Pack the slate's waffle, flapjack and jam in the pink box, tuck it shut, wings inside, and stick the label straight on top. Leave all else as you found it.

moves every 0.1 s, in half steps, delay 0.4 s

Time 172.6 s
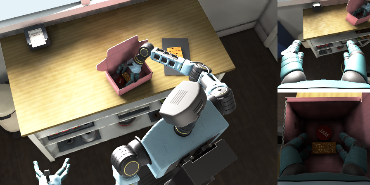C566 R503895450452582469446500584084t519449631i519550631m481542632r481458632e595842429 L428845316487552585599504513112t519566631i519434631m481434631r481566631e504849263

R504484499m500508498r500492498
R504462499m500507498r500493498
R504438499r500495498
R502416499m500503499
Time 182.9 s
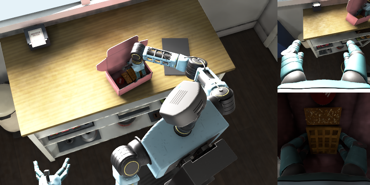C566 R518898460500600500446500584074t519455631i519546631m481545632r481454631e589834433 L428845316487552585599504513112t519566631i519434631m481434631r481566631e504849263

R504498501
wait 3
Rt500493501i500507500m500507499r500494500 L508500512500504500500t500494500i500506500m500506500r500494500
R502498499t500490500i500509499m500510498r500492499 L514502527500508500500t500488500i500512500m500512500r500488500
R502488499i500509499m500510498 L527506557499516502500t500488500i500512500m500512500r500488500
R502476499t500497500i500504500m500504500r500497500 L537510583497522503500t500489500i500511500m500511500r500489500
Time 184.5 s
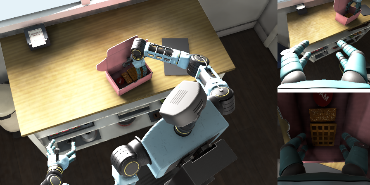C566 R518886460500600500446500584089t519447631i519553631m481553631r481447631e591831435 L438849339506554584599505490067t519541631i519457631m481457631r481543631e500850265

R562466519479504540500 L559514628497534503500t500494500i500511500m500511500r500489500
R567474522478504544500 L557516629497536503500t500496500i500506500m500506500r500494500
R569478521478504546500 L557516627497536503500t500497499i500504499m500504499r500496499
R569480521478502546500 L555516628497536505500t500499500
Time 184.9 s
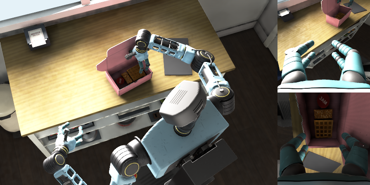C566 R521871461492600497446498584089t519447631i519553631m481553631r481447631e595826438 L447852360520556580595507471040t519526631i519470632m481470632r481530632e490851268

R568480519478502546500 L555516628497534505500i500501500m500501500r500499500
R568480519478504546500 L555516628497534505500
R566480520480504546500 L555516628497534503500
R567480522480504544500 L555516628497534505500e464510644
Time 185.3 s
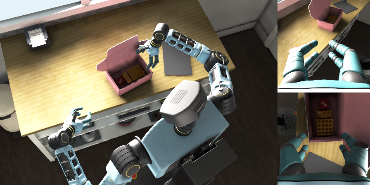C566 R531867464469594486449496586089t519447631i519553631m481553631r481447631e612828437 L456854380535558574588507452026t519520631i519478631m481478631r481522631e475850276

R565480520480504544500 L554514624499534504500
R560482520481502541500 L551512616499532504500
R548486515485502534500 L541508594499526502500
R536488510488502524500 L531506568499518502500
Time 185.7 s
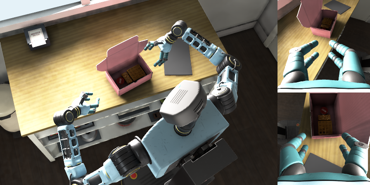C566 R541863467446581477452493587089t519447631i519553631m481553631r481447631e628830433 L465857401547560565577508436026t519521631i519479631m481479631r481521631e463849293

R520492504494502514500 L518502539
L509500516501504502500
hold
R501498496 L500500500
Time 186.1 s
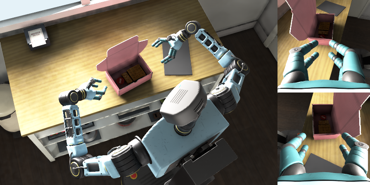C566 R549860470430565471455491589089t519447631i519553631m481553631r481447631e637830428 L473859418557561555565508424026t519521631i519479631m481479631r481521631e460850315

hold
hold
hold
hold
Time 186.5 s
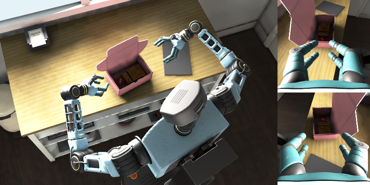C566 R551860471427562470456491589089t519447631i519553631m481553631r481447631e639830427 L475860422558562553563509422026t519521631i519479631m481479631r481521631e461849321

hold
R498500494 L501498496
hold
hold
R499498496 L501498496
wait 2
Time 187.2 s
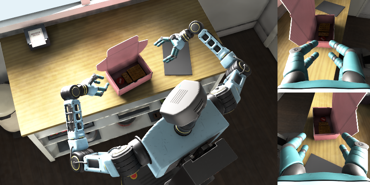C566 R551860471427562470456491589089t519447631i519553631m481553631r481447631e639830427 L475860422558562554563509423026t519521631i519479631m481479631r481521631e461849321

hold
R496498507t500512500i500488500m500488500r500511500 L493498506
R489496520 L487496519
R475492543t500512500i500488500m500489500r500511500 L470492540
R466488567t500512500i500488500m500489500r500511500 L455488559
R454486585t500512500i500488500m500488500r500511500 L444486577500498500500
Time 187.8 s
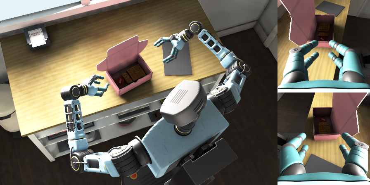C566 R551860470427562470456491589089t519448631i519553631m481553631r481447631e639830427 L475860421558562554563509423026t519521631i519479631m481479631r481521631e461849321

R448486593500502500500t500512500i500488500m500488500r500511500 L440486587
R442494578t500512500i500488500m500488500r500512500 L454494585500498500500
R439504556t500505500i500489500m500488500r500512500 L475504576
R444516523t500505500i500495500m500494500r500507500 L501518558
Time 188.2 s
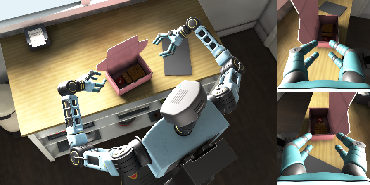C566 R547859478427561470456491589057t519464631i519538631m481539631r481461631e632831430 L470859428558562553562509422026t519521631i519479631m481479631r481521631e460847327

R454524499t500503500i500495500m500495500r500506500 L518524540
R469524486t500503499i500496499m500496499r500504499 L524524524
R479518485t500507498i500489497m500489497r500511497 L520518513
R488510489t500501500i500499500m500499500r500502500 L512510507
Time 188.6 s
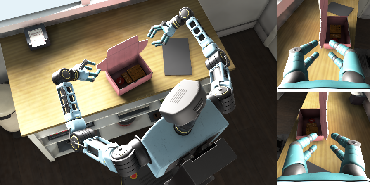C566 R538859490427561469456492589032t519476631i519524631m481525631r481474632e614828437 L463858442558561553563508422026t519521631i519479631m481479631r481521631e460840341

R494504493500500500500t500499501
Rr500497501
hold
hold
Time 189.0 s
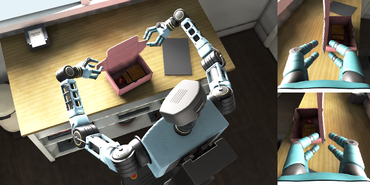C566 R533862489427561470456491589020t519482630i519518630m481518630r481481630e609828438 L466862446558562554563508423026t519521631i519479631m481479631r481521631e463839346

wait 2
R501498496500502500500t500506500i500495500m500495500r500505500 L501498496500498500500t500494500i500506500m500506500r500494500
R501498496500504500500 L503498495500494500500
R502498493499506498500t500506500i500495500m500495500r500505500 L504498493499492498500t500494500i500506500m500506500r500494500
R504498493498506499500t500506500i500495500m500495500r500505500 L504498493499492498500t500494500i500506500m500506500r500494500
R503498491498506499500t500506500i500495500m500495500r500505500 L504500493499492498500t500494500i500506500m500506500r500494500
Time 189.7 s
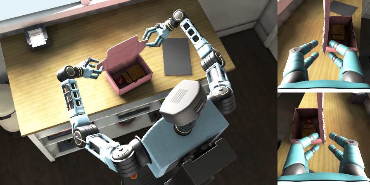C566 R532863489427561470456492589025t519479631i519521631m481521631r481479631e609829438 L467862447558562554563508423026t519521631i519479631m481479631r481521631e463839346

R504498493498508501500t500506500i500495500m500495500r500505500e516502497 L504500493499492498500t500494500i500506500m500506500r500494500
R503498491498510501500t500506500i500495500m500495500r500505500e522504496 L506500492498490499500t500494500i500506500m500506500r500494500
R505500488498514499500t500506500i500495500m500495500r500505500 L507500489498486499500t500494500i500506500m500506500r500494500
R509500481495524497500i500495500m500495500r500505500 L512498486497478497500t500499499m500502499
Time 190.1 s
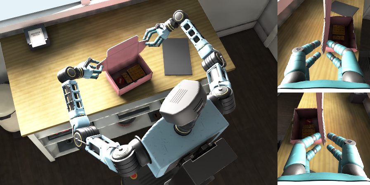C566 R532863489427562471458492591012t519486631i519515631m481515631r481485631e610830437 L467862446556562555566508425012t519514631i519485631m481485631r481515631e463840344

R509498474493534498500t500501500i500500499m500495500r500505500 L519500480496468493500t500494497i500508496m500509496r500493496
R511498467491542498500t500504498i500494497m500496498r500504498 L525498478495458491500t500490494i500515492m500515492r500488493
R508498464489546499500t500509495i500486493m500490494r500510494 L530498476495454491500t500486493i500518489m500520489r500484490
R505498461489548499500t500512494i500480491m500485492r500515492 L532498480495452489500r500487493
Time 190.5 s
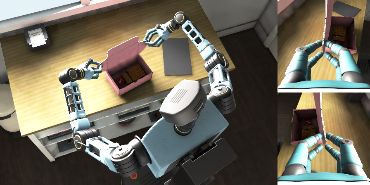C566 R533863488425562475463494593001t519494632i519511631m481510631r481490631e614830436 L467863445553562558570506429000t519508632i519491632m481490632r481508631e463842342

R502498458488548502500t500512494i500480491m500483491r500515492 L534498481495452489500m500518491r500490495
R498498457484548503500t500512494i500480490m500482491r500515492 L537498485495452485500r500492496
R493500456482546503500i500480490 L540498488495452483500
R489500457478546504500 L541498492496454478500
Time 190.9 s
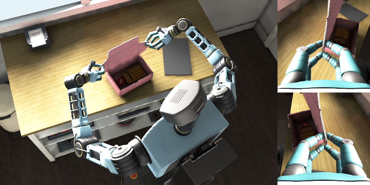C566 R534863484423562488483498598000t519495631i519511631m481507631r481494630e626833432 L470863443543562566583502444000t519507631i519493631m481492631r481502628e464848334

R487500456478546504500 L542500494496454478500r500488494
R487500456476544505500e524490491 L544500495495456476500
R486502454473542506500 L544502493496456474500
R486504454469540507500 L546504493495460470500
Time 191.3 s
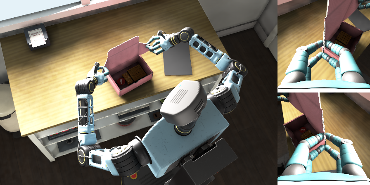C566 R535863479422562504510505599000t519496631i519509631m481507630r481496629e636833427 L475863440528562573594495468000t519507631i519493631m481493630r481502628e468853328

R486506454465538508500 L546508493494462466500
R489510455463536509500 L543510491494464464500
R491514457463534509500t500514493i500483492 L541514490493466462500
R498524452465532508500 L543524483494468464500i500516492m500519490
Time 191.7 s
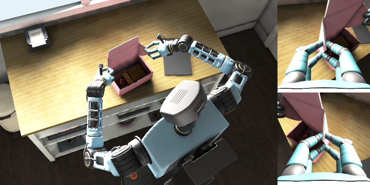C566 R533863473423562516533518593000t519495631i519509630m481507630r481496629e641831425 L481863439517562576598482492000t519507631i519493630m481492631r481503628e474858326

R505536448467528508500 L544536474494472466500
R514552448476518505500 L542554467497482476500e545520455
R519564453 L537564464498490486500e532516447
R516560464 L526562469t500485492i500515493
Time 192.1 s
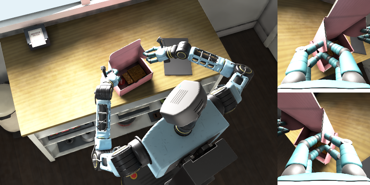C566 R531864466424561520550536579000t519494632i519508630m481507630r481496629e643833423 L488864438513562578593465513000t519507631i519494629m481492631r481502628e483862326

R512548476t500516492i500485493 L516550478
R507530488 L509532489
hold
L501510498
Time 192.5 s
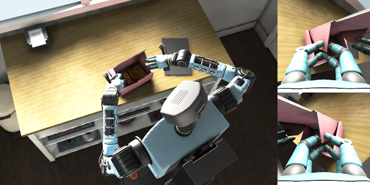C566 R533871458424561522557548567000t518493632i519507630m481507630r481496630e646835419 L494870433512561578584452525000t518508632i519494629m481492631r481502628e491866319

R499504498 Li500514494
R499502498498500501500
hold
hold
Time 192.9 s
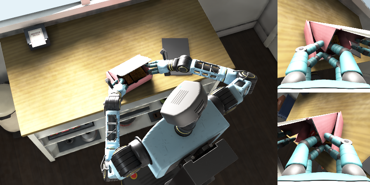C566 R535876456424561521557548566000t518494632i519507630m481507630r481496630e647835416 L496876431511561578584451526000t518508631i519494629m481492631r481502628e493867315

hold
L498504501t500492497i500507498m500510496r500494497
L498504499t500499500i500501500m500501500r500501500
Rt501516491i499486494 L495502497t500502500i500498500m500498500r500502500
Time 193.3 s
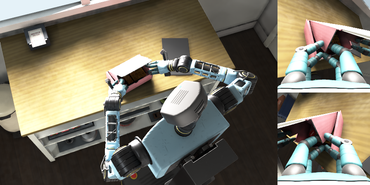C566 R535877455424561521557549566000t518494632i519507630m481507630r481496630e647835416 L496876430511561578584451526000t518508631i519494629m481492631r481502628e493867315

Lt500504499i500496500m500496499r500504500
L497498497t500510499i500488501m500491500r500511501
L498494494t501513499i500482501m500489500r500515502
L498486492t501509500i500481501r500514502
L498480488500498500500i500491501m500492500
L503474476i500500501m500494500
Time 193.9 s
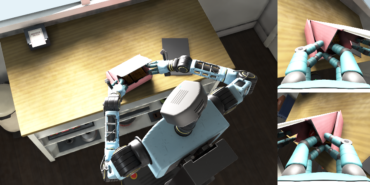C566 R535877456424561521557549566000t518494632i519507630m481507630r481496630e647835416 L495877430512561578584451525003t518511632i519492629m481489631r481505629e492867314

L508470464501502504500m500498500r500503500
L508468452504510513500i500504500
Ri499486495 L502468445507520523500m500501500
L493468450509528531500
